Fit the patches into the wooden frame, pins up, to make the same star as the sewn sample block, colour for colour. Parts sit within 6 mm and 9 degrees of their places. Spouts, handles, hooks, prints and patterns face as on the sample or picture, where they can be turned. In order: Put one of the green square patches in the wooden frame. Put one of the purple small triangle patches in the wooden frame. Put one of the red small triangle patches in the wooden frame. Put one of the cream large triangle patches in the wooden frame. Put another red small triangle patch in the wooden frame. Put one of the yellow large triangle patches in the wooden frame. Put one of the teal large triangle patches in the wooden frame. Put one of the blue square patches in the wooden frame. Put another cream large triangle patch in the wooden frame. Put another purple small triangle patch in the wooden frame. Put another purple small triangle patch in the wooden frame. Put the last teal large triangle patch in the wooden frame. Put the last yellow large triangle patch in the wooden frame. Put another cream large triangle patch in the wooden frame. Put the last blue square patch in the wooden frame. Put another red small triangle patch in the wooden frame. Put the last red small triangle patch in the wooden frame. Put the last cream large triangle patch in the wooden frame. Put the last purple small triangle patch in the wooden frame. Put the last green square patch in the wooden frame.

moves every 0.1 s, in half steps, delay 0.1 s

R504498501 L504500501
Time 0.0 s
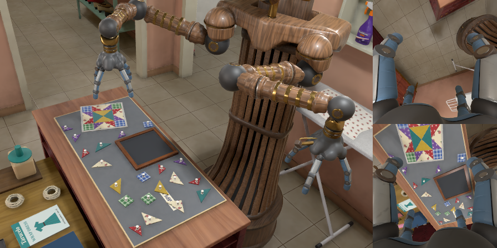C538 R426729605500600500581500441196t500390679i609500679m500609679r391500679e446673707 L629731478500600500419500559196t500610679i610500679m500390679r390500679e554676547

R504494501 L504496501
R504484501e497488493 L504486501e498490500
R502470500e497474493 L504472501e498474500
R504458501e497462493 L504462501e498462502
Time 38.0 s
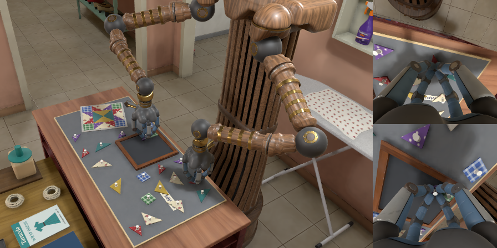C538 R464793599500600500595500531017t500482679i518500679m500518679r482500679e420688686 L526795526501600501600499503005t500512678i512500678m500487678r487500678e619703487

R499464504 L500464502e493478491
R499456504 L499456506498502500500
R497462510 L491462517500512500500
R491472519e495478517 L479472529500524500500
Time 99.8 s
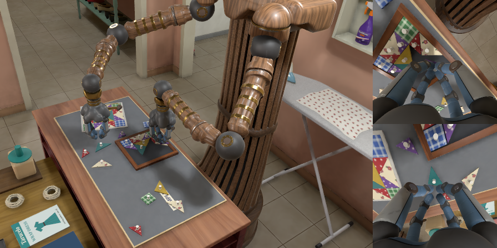C538 R408781580501600500447500415017t500482678i518500679m500518679r482500678e423698683 L484785580501600501580499560005t500512678i512500679m500488678r488500679e552725502

R494498501 L497498506500480500500e492496501
L500498502
L502498500500498502500
L502500500500500502500
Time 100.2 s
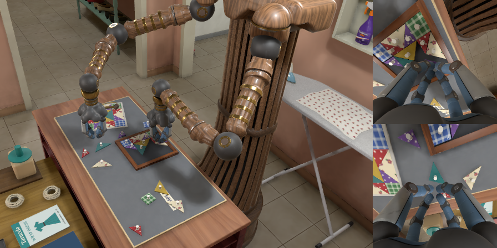C538 R405781580500600500450500413017t500482678i518500679m500518679r482500678e423698683 L483785582501600501567499574005t500512678i512500679m500488678r488500679e551726504

hold
hold
R506506501 L504506503
R512514504 L504516503
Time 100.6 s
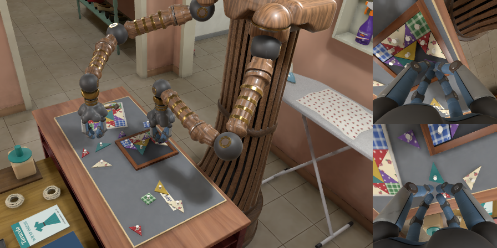C538 R405781580500600500450500414017t500482678i518500679m500518679r482500678e423698683 L483785582500600501567500574005t500512678i512500679m500488678r488500679e551726504

R519522505 L502524500e502502500
R521530505 L502528500
R517536505 L502524500
R514538504 L502518500
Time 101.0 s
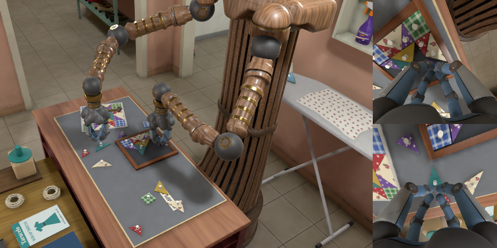C538 R408786581500600500450500414017t500482678i518500679m500518679r482500678e424701683 L483790582500600500567500574005t500512678i512500679m500488678r488500679e552727504

R508534503e507516493 L502512500
R504526501e503506490 L502508502
R504516501 L503504505
R504510503 L503502505
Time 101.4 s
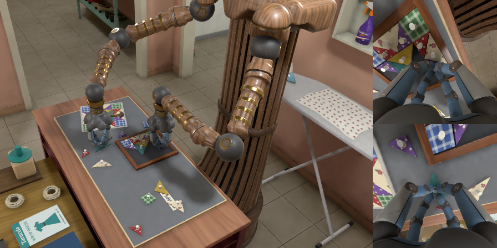C538 R410794581500600500450500414017t500482678i518500679m500518679r482500678e425704683 L483793582500600501567500574005t500512678i512500679m500488678r488500679e553728505

R502504502 L503500505
L503498505
hold
hold
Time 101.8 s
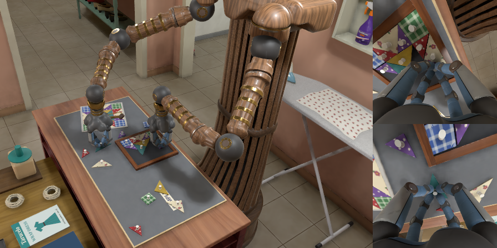C538 R410795581500600500450500414017t500482678i518500679m500518679r482500678e425705683 L483794583500600501567500574005t500512678i512500679m500488678r488500679e553729505

hold
Rt500502500i498500500m500498500r502500500 Lt500492496i487502493m500511494r513501493
Rt500504500i496500500m500496500r504500500 Lt500497499i496501498m500504498r505500498
Ri496500500m500495500 Lt500501500i501500500m500499500r499500500
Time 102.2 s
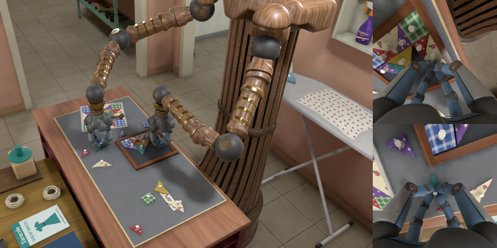C538 R410795581500600500450500414016t500482678i518500679m500518679r482500678e425705683 L483794583500600501567500574005t500512678i512500679m500487678r488500679e553729505

Rt500504500i495500500m500495500r504500500 Li501500500m500499500
Rt500504500i495500500m500495500r504500500 Lt500502499i502500499m500498499r498500499
Rt500499500i495500500m500499500r504500500 Lt500502499i502500499m500498499r498500499
Rt500501499i497500498m500496498r502500499 Lt500503500i503500500m500497500r496500500
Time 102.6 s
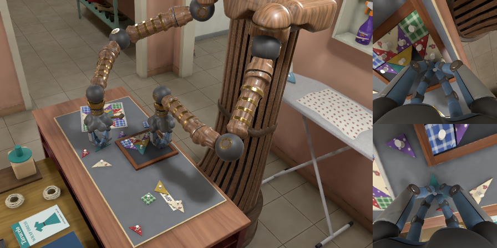C538 R410795581500600500450500414008t500486679i514500679m500514680r486500679e425705683 L483793583500600501567500574009t500514679i514500679m500485679r486500679e553729505

Rt500506496i491500494m500490494r508500495 Li503500500r497500500
Rt500511494i486501490m500485491r514500491 Li503500500r497500500
Rt500512494i484501490m500483490r516500490 Lt500501500
R502496500 L502498502t500501500m500499500
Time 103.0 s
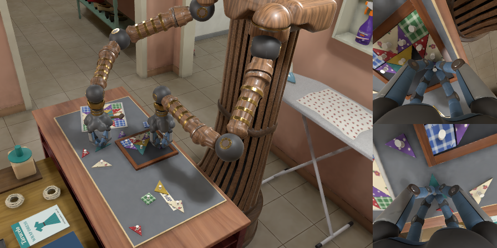C538 R410795581500600500450500414006t500487678i512500679m500513679r487500678e425705683 L483794583500600501567500574015t500517679i517500679m500483678r483500678e553729505

R502488500t500510494i485500491 L502490502
R502478500 L502478500
R502464502t500506496i489500494m500489493r510500494 L502464500
R506456501500498500500 L502456498
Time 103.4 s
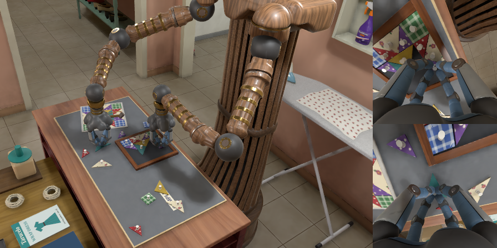C538 R410793581500600500450500414005t500488678i512500678m500512679r487500678e425704683 L483791583500600501567500574016t500518679i519500679m500482678r482500678e552728505

R516460500500490500500 L502462484500504500500e494476485
R530472503500482500500m501489494 L501472468500508500500
R552486502500468500500e496490501 L501484441500514500500
R573496501500454500500e498494500 L503492417500520498500
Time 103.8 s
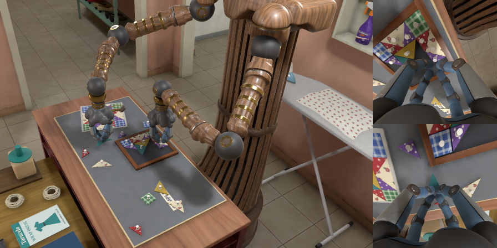C538 R413785582500600500456500410006t500487678i512500678m500513678r487500678e424701685 L483783579500600500569500572016t500518679i519500679m500482678r482500678e552724502

R587498501500446498500t500507497m500488494r511500494e499494496 L504496397500524498500
R595498502500442498500t500509496i487500493m500486493r513500493e499494492 L503496389500526500500
R599498503500438500500t500510494i485500491m500485491r514500491e498494486 L501496387500526500500
R600498505500438500500i484500491m500484491r515500491e499494482 L501494387500526500500
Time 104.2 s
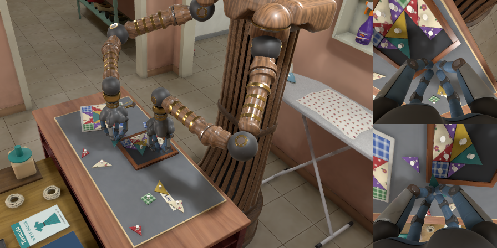C538 R431785582500600499494499400006t500487678i512500678m500513679r487500678e423699685 L483782558500600501581499559016t500518679i519500679m500482678r482500678e564715492

R598498505500438498500e500494476 L501494387500528500500
R597498503500438498500e501492470 L501494387498528500500
R594500504502440498500e501492466 L501496389498526500500
R590498504500444500500e501492466 L502496395498526502500
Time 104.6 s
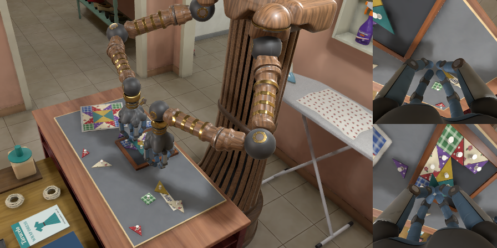C538 R453785582500600499541500409005t500488678i512500679m500512679r487500678e423697681 L483782532501600501591499541016t500518679i519500679m500482678r482500678e576705484

R578500506500452500500 L501496413500522502500
R560500505500462498500 L500496433500516500500
R536498505500478498500 L500496462498510500500
R518498503500490498500 L500496484
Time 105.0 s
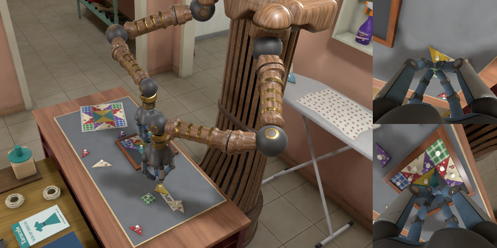C538 R470785583500600500571500430005t500488678i512500679m500512679r487500678e423696674 L484781512500600502597499525016t500518679i519500679m500482678r482500678e582698481

hold
hold
R500498502500500500500
hold
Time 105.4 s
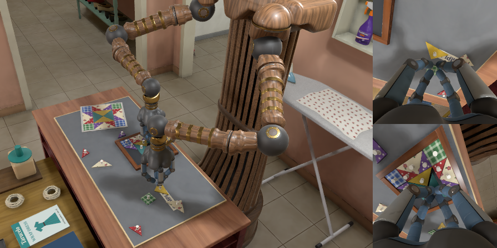C538 R472785583500600500575500433005t500488678i512500679m500512679r487500678e423696673 L483781510500600501597499523016t500518679i519500679m500482678r482500678e583698481

R501500504 L502500502
R501508504 L503506507500502500500
R501516504 L504512511
R502522502 L507522517
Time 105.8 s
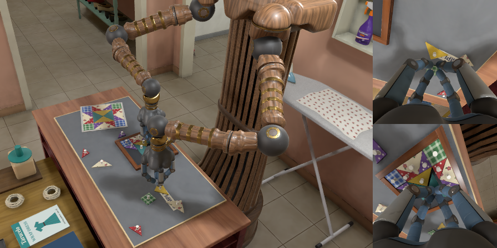C538 R472786583500600500575500433005t500488678i512500679m500512679r487500678e423696673 L484782510500600501597500523016t500518679i519500679m500482678r482500678e583698481

R502526502 L511530520
R502524502 L509536518e495518507
R499518504 L506538511e493516507
R499512504 L505534509
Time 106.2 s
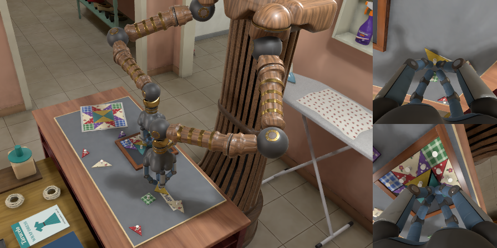C538 R472791583500600500575500433005t500488678i512500679m500512679r487500678e424699673 L485788513500600501597500523016t500518679i519500679m500482678r482500678e584702482

R499508504 L503526507
R501504508 L501518504
R500502512 L502510502
R500500512m501484490
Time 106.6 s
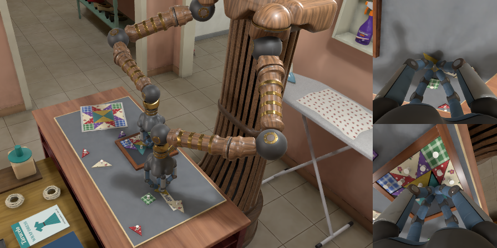C538 R472793583500600500575500433005t500488678i512500679m500512679r487500678e425700674 L486795514500600501597499523016t500518679i519500679m500482678r482500678e584705484

R500498512
hold
hold
hold
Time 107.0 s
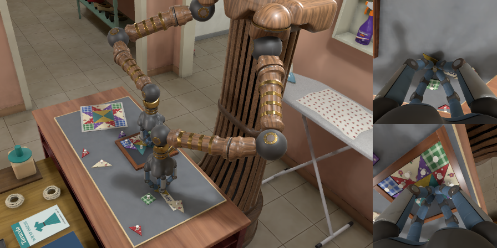C538 R472793585500600500575500433005t500487678i512499679m500512678r487500678e424700675 L486795514500600501597499523016t500518679i519500679m500482678r482500678e584705484

Rt500505498i492500496m500492496r507500496 Lt500496500i496500500m500504500r504500500
Rt500501500i499500500m500499500r501500500
Rt500499500i501500500m500501500r499500500 Lt500496500i495500500m500504500r504500500
Rt500498499i502500499m500501499r499500499 Lt500496500i495500500m500505500r505500500
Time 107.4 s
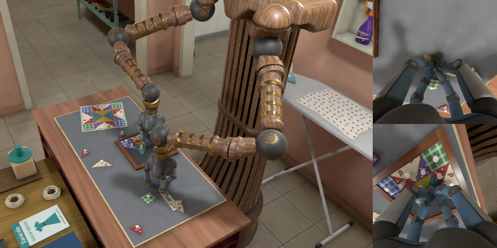C538 R472793585500600500575500433007t500487679i513499679m500513679r486500678e424700675 L486795514500600501597499523011t500515679i516500679m500484679r484500679e584705484

Rt500498499i502500499m500502499r498500499 Lt500496500i495500500
Rt500497499i503500499m500503499r497500499 Lt500501500i499500500m500499500r505500500
Rt500498500m500503500r497500500 Lt500496497i494500496m500506496r505500496
Ri503500500m500503500 Lt500492494i488500492m500512492r511500492
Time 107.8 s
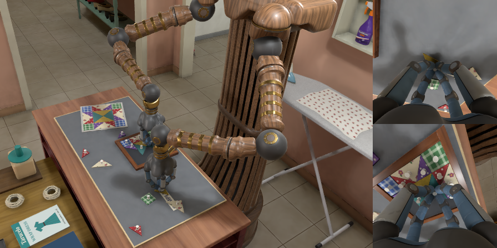C538 R472793585500600500575500433011t500484678i515499678m500515678r484500678e424700675 L486795514500600501597500523008t500513680i514500680m500486680r486500680e584705484

Rt500499501m500502501r499500501 Lt500490494i485500491m500515491r513500491
Lt500493496i489500494m500511494r510500494
R500494502r499500501 L500492502i489500494
R500486502t500499500 L500484502m500511494r510500494
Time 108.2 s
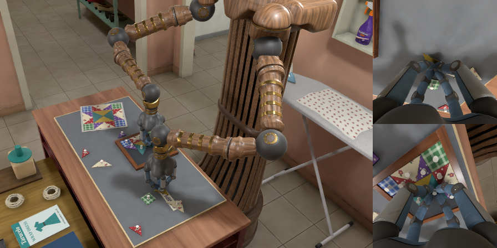C538 R472793585500600500575500433016t500482678i518499678m500518679r482500678e425700675 L486795514500600501597499523006t500512678i513500678m500487678r487500678e584705484

R501472504i501501501e494482497 L501472504i488500493m500512494r511500494
R501458504e492476499 L501458504t500493496
R497456508e491476505 L498456512500508500500t500492496m500512493
R491466519 L494466525500518500500i487500493r512500493
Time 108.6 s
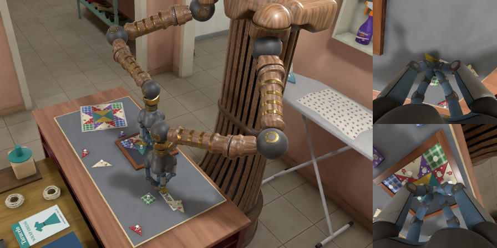C538 R471788585500600500575500433017t500481678i519500679m500518679r482500679e423697675 L486790514500600501597500523006t500512678i513500678m500487678r487500678e584703483

R480478535 L488478549500532500500m500513493
R467488554 L482490576500550500500i487500492e443484501
R459494571 L475496599500566500500t500491495i486500491m500514492r513500492e422482504
R453496580 L471498611498576500500t500490494i484500490m501515491r515500491e409486510
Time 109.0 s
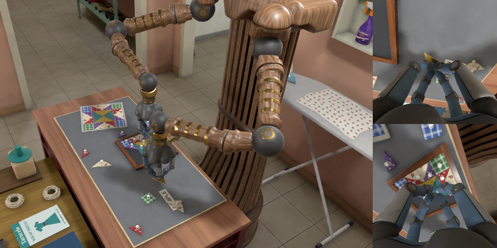C538 R467782592500600500575500433017t500481678i519500679m500518679r482500679e421693684 L483785524500600501600500498006t500512678i513500678m500487678r487500678e578699482

R451496581 L472498617500580500500i485500491e404488518
R451494583 L472498617500580500500e399488525
R453494582 L472498615500580500500e396486531
R453494580 L474500613500578500500e397488537
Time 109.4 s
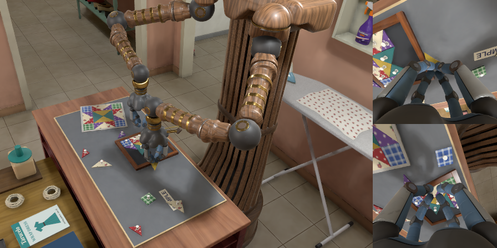C538 R456782609500600500575500433017t500481678i519500679m500518679r482500679e421689705 L477785549500600500581499442005t500512678i512500678m500488678r488500678e557695485

R458496573 L476498602502570500500e409490539
R467496558 L481498582502556500500
R478496539 L487498557502538500500
R491498521 L495500530502522500500
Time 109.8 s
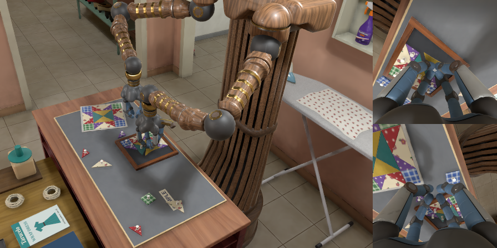C538 R447781625500600499575499433017t500481678i519500679m500518679r482500679e423683723 L471785571501600499541499409005t500512678i512500678m500488678r488500678e537693493

R497498506 L500498510
L502498500500502500500
hold
hold
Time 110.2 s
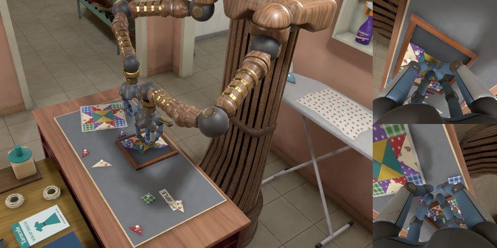C538 R445781628501600500575500433017t500481678i519500679m500518679r482500679e424683726 L470785575501600499531499405005t500512678i512500678m500488678r488500678e533693496

R504500503
L504504501
L504512501
R502498498 L502520498
